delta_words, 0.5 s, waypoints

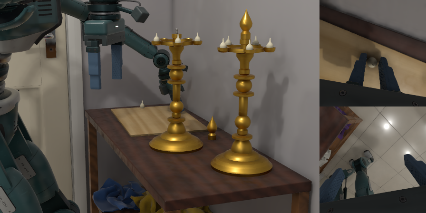R -110 179 1068, 0 100 0, -27 1 -96, 110. L 74 449 1975, 32 94 13, 41 -1 -91, 23. Base. Camera 1199, 0 22 98, 100 0 0

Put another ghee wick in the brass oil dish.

R right 0 L up 17 near 1 tipaway 0 close 9 B500500500
